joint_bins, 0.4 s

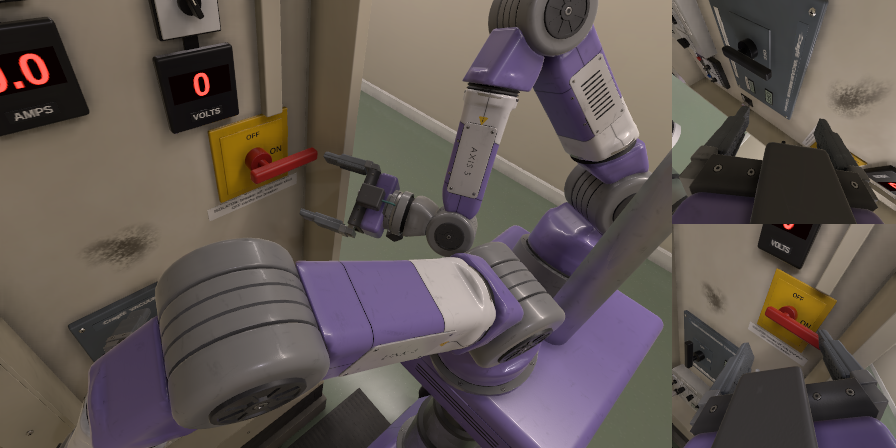R joints -48 50 14 139 -144 92 123, 355 173 1184, 91 41 -5, 36 -74 57, 94. L joints 74 38 4 95 58 67 -45, 350 500 1026, 75 -49 -45, 49 -5 87, 94. Torso joints 347. Camera -36 510 1603, 51 -50 -70, -64 -76 8

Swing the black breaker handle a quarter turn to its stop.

128 128 128 128 128 128 128 255 144 167 141 126 169 129 117 255 128
